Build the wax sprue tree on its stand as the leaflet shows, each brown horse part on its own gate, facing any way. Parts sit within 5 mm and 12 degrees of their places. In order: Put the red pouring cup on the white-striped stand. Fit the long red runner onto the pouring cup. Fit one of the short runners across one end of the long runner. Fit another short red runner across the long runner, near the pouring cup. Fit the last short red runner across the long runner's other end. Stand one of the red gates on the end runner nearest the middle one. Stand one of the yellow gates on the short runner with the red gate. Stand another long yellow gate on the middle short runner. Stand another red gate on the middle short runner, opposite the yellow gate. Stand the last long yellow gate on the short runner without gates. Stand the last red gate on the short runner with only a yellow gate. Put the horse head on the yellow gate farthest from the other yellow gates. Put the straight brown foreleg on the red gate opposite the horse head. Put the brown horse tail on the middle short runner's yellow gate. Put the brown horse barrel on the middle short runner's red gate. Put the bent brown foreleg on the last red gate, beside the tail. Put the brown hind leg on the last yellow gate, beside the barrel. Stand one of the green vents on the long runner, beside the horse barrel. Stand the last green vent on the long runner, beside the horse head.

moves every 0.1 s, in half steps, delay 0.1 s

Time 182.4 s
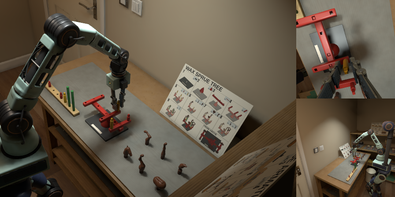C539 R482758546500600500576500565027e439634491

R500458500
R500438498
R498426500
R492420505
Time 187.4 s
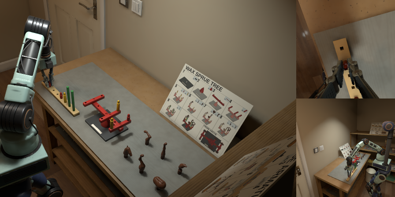C539 R382781609500600500575500566014e402660539

R500464500
R502442500
R502430500
R500426500498500500500
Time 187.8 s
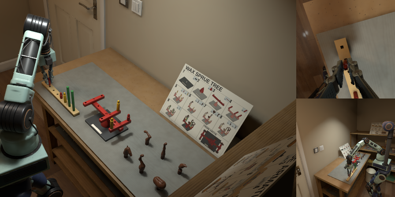C539 R382769609500600501575499566014e403654535

R500426500
R504424496
R511424489
R524426477
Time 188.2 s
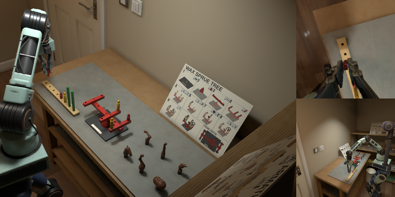C539 R383752608500600500575500566014e403647529

R536438464
R553456450
R566474437
R571490432
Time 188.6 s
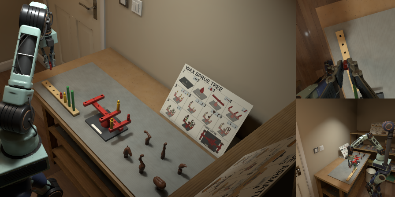C539 R392743599500600501575500566014e408637517

R573498430
R573500430
R575498428
R575498428
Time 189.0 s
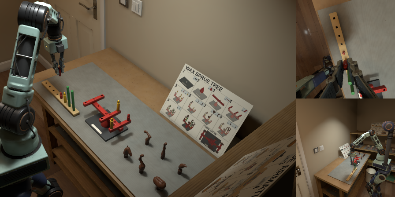C539 R410742582500600501575500566014e412629504

R573500430
R575500428498498498500
R575498428
R575498430
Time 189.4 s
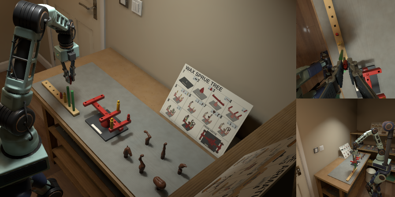C539 R425742568500600501574499567014e413624492

R573500430
R573500430498500500500
R573498428
R575498428
